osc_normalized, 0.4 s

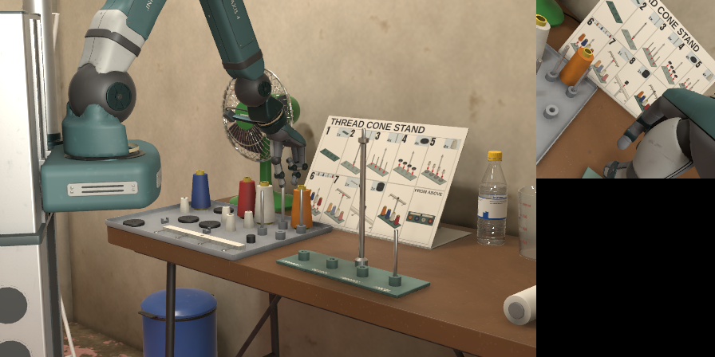R 439 257 912, 0 -1 -100, 84 54 0, 10, tips 15 29 124, 15 64 125, 7 44 74. Base. Camera 114 -1384 1233, 17 97 -19, 99 -17 0

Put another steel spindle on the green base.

[-0.088, 0.574, -0.032, -0.004, -0.003, 0.262, 0.81, 0.000, 0.000, 0.000, 0.000, 0.000, 0.000, 0.000, 0.000, 0.000, 0.000, 0.000, 0.000]
